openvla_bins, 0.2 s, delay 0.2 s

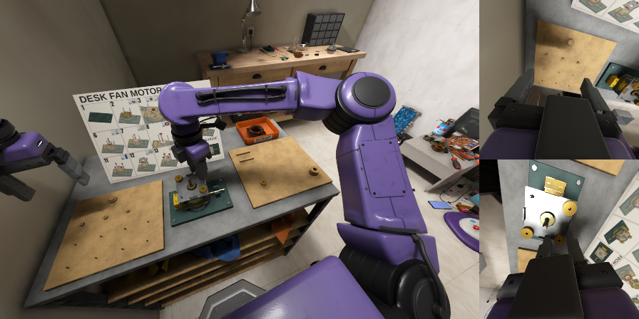R -121 35 475, 0 70 72, -71 -51 49, 31. L -415 59 360, 0 70 72, 92 -28 27, 94. Base. Head -23 46. Camera 478, 0 -70 -72

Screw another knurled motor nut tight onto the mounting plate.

128 128 128 128 128 128 1 128 128 128 128 128 128 255 128 128 128 128 128
